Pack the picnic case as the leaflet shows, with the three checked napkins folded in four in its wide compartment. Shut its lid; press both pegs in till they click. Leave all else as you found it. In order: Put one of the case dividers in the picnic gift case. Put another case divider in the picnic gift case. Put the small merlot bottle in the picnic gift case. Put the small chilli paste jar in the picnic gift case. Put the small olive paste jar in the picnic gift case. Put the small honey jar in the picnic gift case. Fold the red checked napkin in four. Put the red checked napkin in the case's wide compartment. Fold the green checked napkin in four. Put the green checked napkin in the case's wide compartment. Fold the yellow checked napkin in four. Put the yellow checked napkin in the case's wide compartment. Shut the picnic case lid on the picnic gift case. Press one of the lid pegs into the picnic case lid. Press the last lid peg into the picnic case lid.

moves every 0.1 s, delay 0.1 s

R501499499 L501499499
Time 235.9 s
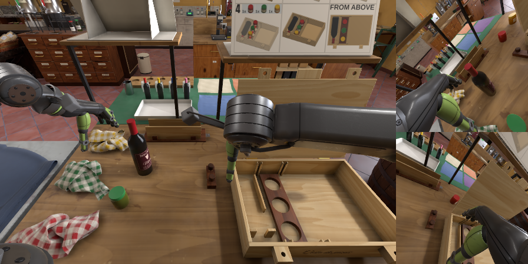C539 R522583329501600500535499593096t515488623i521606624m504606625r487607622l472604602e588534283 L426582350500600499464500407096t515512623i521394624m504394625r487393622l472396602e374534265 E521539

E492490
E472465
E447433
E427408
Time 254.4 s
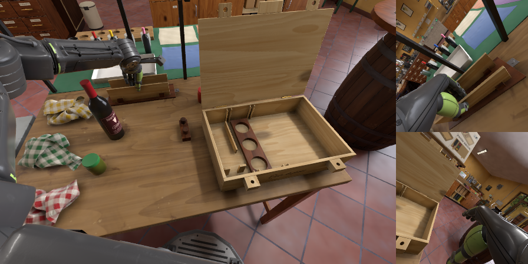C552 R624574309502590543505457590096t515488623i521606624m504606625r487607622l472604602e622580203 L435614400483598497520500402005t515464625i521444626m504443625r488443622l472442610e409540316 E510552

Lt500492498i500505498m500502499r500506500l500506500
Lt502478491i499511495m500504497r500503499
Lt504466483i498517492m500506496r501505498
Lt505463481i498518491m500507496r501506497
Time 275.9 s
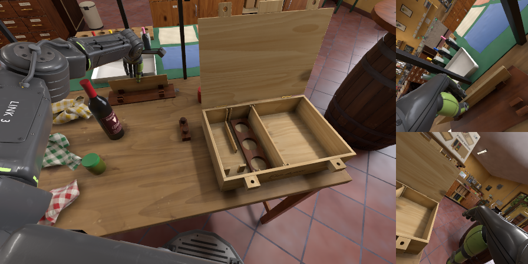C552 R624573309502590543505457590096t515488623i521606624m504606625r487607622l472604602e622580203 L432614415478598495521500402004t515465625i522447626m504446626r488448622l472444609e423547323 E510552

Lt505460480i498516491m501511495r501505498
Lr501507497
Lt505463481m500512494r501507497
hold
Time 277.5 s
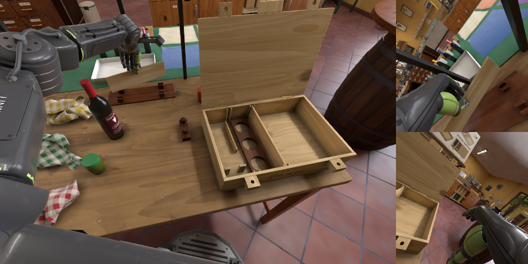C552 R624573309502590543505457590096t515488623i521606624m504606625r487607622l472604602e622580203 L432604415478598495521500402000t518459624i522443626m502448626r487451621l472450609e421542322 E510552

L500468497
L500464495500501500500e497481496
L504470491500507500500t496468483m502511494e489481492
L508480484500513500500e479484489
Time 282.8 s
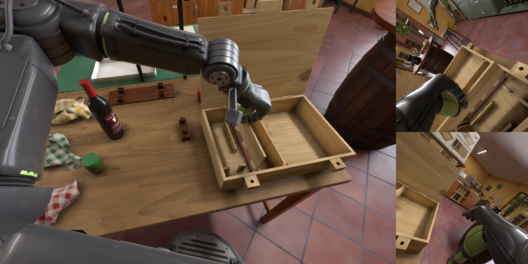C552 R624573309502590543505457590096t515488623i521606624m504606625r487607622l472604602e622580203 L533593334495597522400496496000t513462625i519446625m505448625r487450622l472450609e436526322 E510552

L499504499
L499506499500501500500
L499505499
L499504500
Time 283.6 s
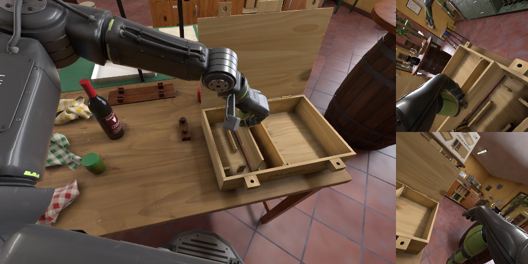C552 R624573309502590543505457590096t515488623i521606624m504606625r487607622l472604602e622580203 L533597334496597523400496497000t514462625i519446625m505448625r487450622l472450609e437528323 E510552

L499505500
L499504500
L498504499
L498504499
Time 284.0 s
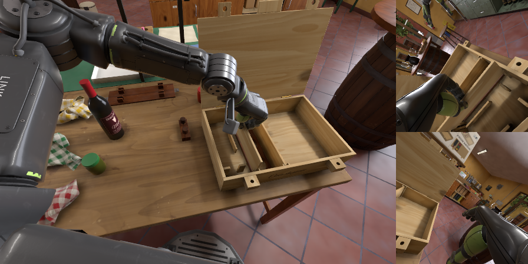C552 R624573309502590543505457590096t515488623i521606624m504606625r487607622l472604602e622580203 L533600334496597523400496497000t514462625i519446625m505448625r487451622l472450609e438529323 E510552

L499505500t499466483m500513493
L499505500
L499505500
L499505499i500518492m498515491r501505498
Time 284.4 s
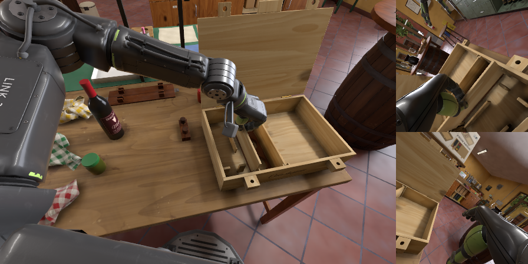C552 R624573309502590543505457590096t515488623i521606624m504606625r487607622l472604602e622580203 L533602335496597523400496497000t514462625i519446625m507448625r487451622l472450609e438531324 E510552

L499504499
L499504499i498515494
L498505499t498464482i493509496m499513492
L498505499
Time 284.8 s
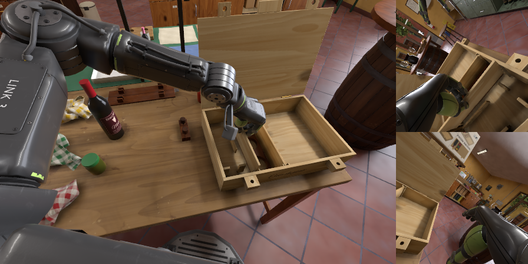C552 R624573309502590543505457590096t515488623i521606624m504606625r487607622l472604602e622580203 L533605335496597523400496496000t515463625i527446625m506449625r487452621l472450609e438532324 E510552

L498504500t500464482i497515493m500512493
L499504500i498517492m501510494r501505497
L499505500m502509495
L499505501
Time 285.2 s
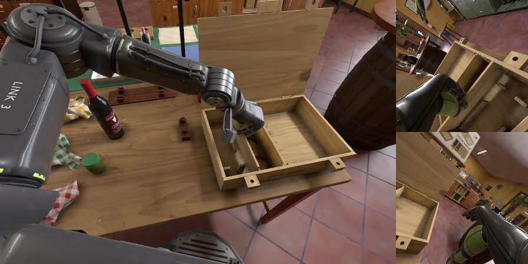C552 R624573309502590543505457590096t515488623i521606624m504606625r487607622l472604602e622580204 L533607334496597523400496497000t513462625i521445625m502448625r487451622l472450609e438534325 E510552

L499505501t502465483i497516493m501510495
L499504500m501511494
L498504500e503500500
L499505500i500519491
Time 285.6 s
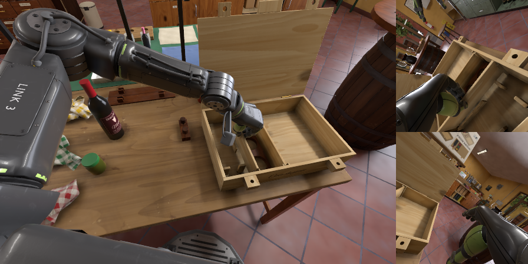C552 R624573309502590543505457590096t515488623i521606624m504606625r487607622l472604602e622580203 L533609334496597523400496497000t513461625i519445625m504448625r487451621l472450609e439535325 E510552

L499505500m499514492
L499505499
L499504499i498516493
L499505499i498516493m500511494
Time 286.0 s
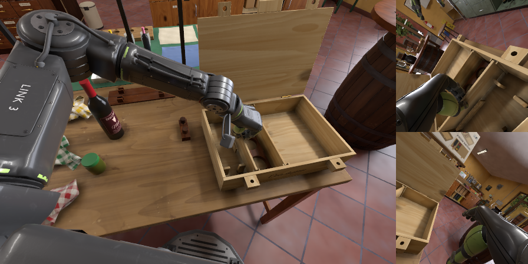C552 R624573309502590543505457590096t515488623i521606624m504606625r487607622l472604602e622580203 L533612335496597523400496497000t514462625i522445625m504448625r487451621l472450609e439536325 E510552

L498505499i499517492m501510495
L499504500i500519491m502509495
L499504499i499517492m502508496
Li497515493m501510495
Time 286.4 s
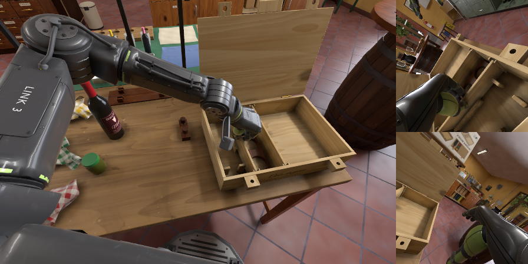C552 R624573309502590543505457590096t515488623i521606624m504606625r487607622l472604602e622580203 L533614335496597523400497497000t514462625i522445625m504448625r487451621l472450609e440537325 E510552

L499499500500500500500
L499499500
L499499500i500519491m501511494r502506497
hold
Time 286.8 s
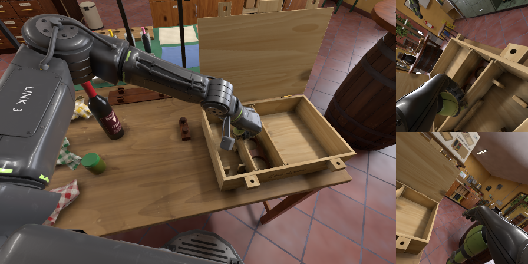C552 R624573309502590543505457590096t515488623i521606624m504606625r487607622l472604602e622580203 L533614335496597523400496497000t514461625i519445625m504448625r487451621l472450609e440537325 E510552

hold
hold
Lt501470486i500516493m500510495r501504498
L498500499t500487496i500507498m500504498r500502499
Lt500501500i500499500m500499500r500499500l500499500
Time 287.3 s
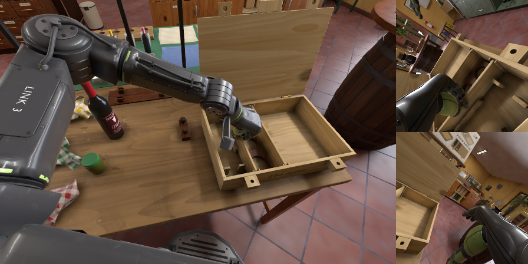C552 R624573309502590543505457590096t515488623i521606624m504606625r487607622l472604602e622580203 L533613335496597523400497497000t514462625i520445625m503448625r487451621l472450609e440537325 E510552

Lt500503500i499497500m501497500r500497500l500497500
Lt500504500i499495500m500495500r500496500l499495500
Lt500513499i500488499m500484501r500481501l499484501
L499498499500500500500i501487500m500487500r500483500l500483500
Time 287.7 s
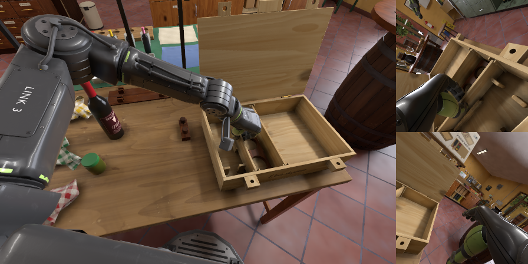C552 R624573309502590543505457590096t515488623i521606624m504606625r487607622l472604602e622580203 L533614335496597523400497497009t514466625i519441625m504443625r487447622l472446609e439537325 E510552

Lt501508499i501493500r501489499
Lt501502500r500496499l501493500
Lr500499500
hold
